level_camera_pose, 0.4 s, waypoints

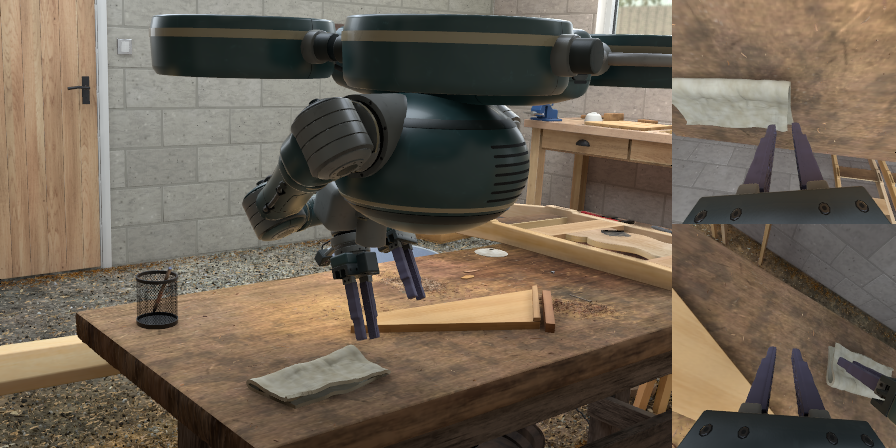R 165 434 1473, 30 81 -51, -56 -28 -78, 22. L 71 469 1342, 21 90 -39, 70 14 70, 22. Camera 1253, 1 20 98, 100 -4 0
R541608618530581449444472422022 L518617585521590461570514570022

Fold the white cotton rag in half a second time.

L518628585519591462574513566043
